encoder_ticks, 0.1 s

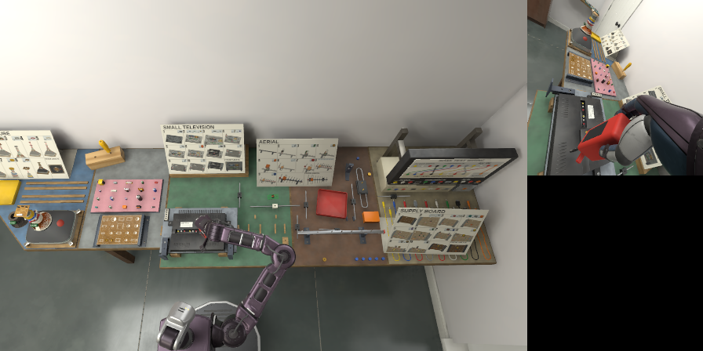R joints 103 41 -88 116 82 -64 33, 469 -25 1083, 3 -2 -100, 69 73 0, 36, tips 12 15 104, 17 63 105, 3 63 105, -11 64 102, -24 59 92. Torso joints 663. Base. Camera 51 -251 2472, 43 -2 -90, -3 -100 1
3224,2516,1042,3372,2986,1324,2422,36,12,15,104,17,63,105,3,63,105,-11,64,102,-24,59,92,663,0,0,2048

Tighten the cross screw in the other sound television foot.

3220,2615,1053,3393,3017,1317,2352,21,14,50,91,17,43,100,3,52,102,-10,59,101,-24,59,92,663,0,0,2048
